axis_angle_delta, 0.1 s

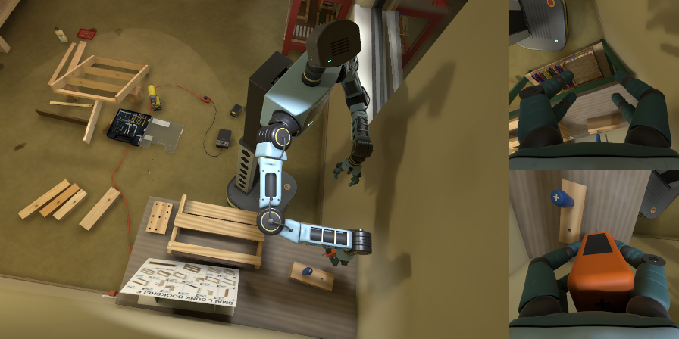R 493 -338 277, -4 -3 -100, -55 84 0, 35, tips 19 -21 128, 19 30 130, -19 -3 121, -19 -11 127. L 374 16 189, 12 -15 -98, 99 11 10, 55, tips 19 35 131, 19 -36 131, -19 -36 131, -19 35 131. Base. Camera 261 -719 1441, -18 37 -91, 80 59 8

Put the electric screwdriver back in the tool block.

right position: 3.4 -3.9 -0.5; rotation: -0.04 0.00 -1.00 12.0; gripper: 1.9; thumb: 0.0 3.6 -2.2; index: 0.0 -6.0 -4.6; middle: 0.0 -2.4 -2.4; ring: 0.0 4.0 -3.7
left position: 0.0 0.0 0.0; gripper: 5.4; thumb: 0.0 0.1 0.0; index: 0.0 0.0 0.0; middle: 0.0 0.0 0.0; ring: 0.0 0.1 0.0
base: 0.0 0.0 0.0
